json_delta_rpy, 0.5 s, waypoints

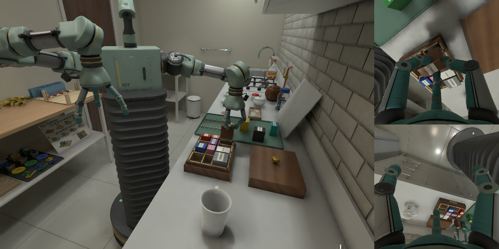R 423 -121 283, 0 0 -100, -70 71 0, 142, tips 0 -82 146, 71 41 146, -71 41 146. L 387 404 146, 0 0 -100, 57 82 0, 26, tips 0 20 146, 18 -11 146, -19 -11 146. Base. Camera 1082 -7 533, -86 25 -44, 27 96 1

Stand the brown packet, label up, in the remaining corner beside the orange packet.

{"right": {"position": {"x": 0.3, "y": -0.1, "z": -0.2}, "rotation": {"roll": 0.1, "pitch": -0.1, "yaw": -0.1}, "thumb": {"thumb_x": 0.0, "thumb_y": 0.3, "thumb_z": -0.1}, "index": {"index_x": 0.0, "index_y": -0.1, "index_z": 0.1}, "middle": {"middle_x": 0.0, "middle_y": -0.1, "middle_z": 0.1}}, "left": {"position": {"x": 0.0, "y": 0.0, "z": -16.0}, "rotation": {"roll": 0.0, "pitch": 0.2, "yaw": 0.0}, "grip": 0.08, "thumb": {"thumb_x": 0.0, "thumb_y": -8.5, "thumb_z": -3.7}, "index": {"index_x": -13.1, "index_y": 6.1, "index_z": -6.0}, "middle": {"middle_x": 13.6, "middle_y": 6.2, "middle_z": -6.6}}, "base": {"forward": -0.4, "left": -0.6, "turn_left": 0.0}}
